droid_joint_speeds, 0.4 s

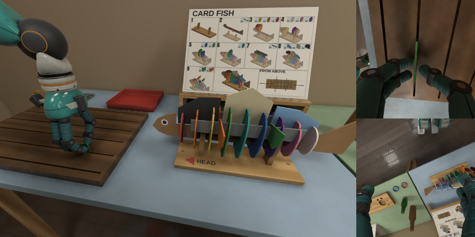R joints -18 147 61 98 -37 97 139, 316 -196 485, 0 0 -100, 0 100 0, 126, tips 0 -75 146, 12 74 147, -12 74 147. L joints 49 94 -73 119 -97 59 61, 296 407 29, -5 -3 -100, 93 37 -6, 10, tips 0 14 145, 12 -13 146, -12 -13 147. Torso joints 487. Base. Head 32 32. Camera 184 47 284, 72 44 -53, 52 -85 0

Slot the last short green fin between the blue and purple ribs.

[0.00, 0.00, 0.00, 0.00, 0.00, 0.00, 0.00, 0.00, 0.000, 0.000, 0.000, 0.000, 0.000, 0.000, 0.000, 0.000, 0.000, 0.00, 0.00, 0.00, 0.00, 0.00, 0.00, 0.00, 1.00, 0.000, -0.015, 0.000, 0.000, 0.019, 0.001, 0.000, 0.014, 0.001, 0.000, 0.000, 0.000, 0.000, 0.00, 0.00]
